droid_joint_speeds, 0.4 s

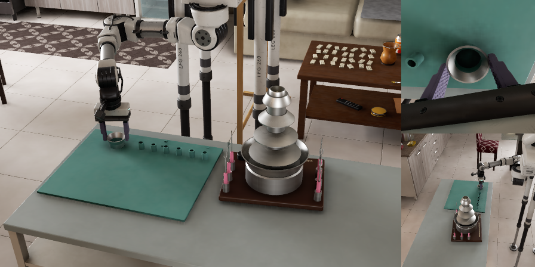R joints 96 87 -95 122 -95 87 11, 573 -234 42, 0 1 -100, 26 -97 -1, 64. Torso joints 668. Base. Camera 1972 572 1024, -80 -29 -53, -32 95 -4

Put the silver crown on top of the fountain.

[-0.10, 0.17, 0.33, 0.13, 0.32, 0.18, 0.22, 0.51, -0.013, 0.000, 0.000, 0.000]
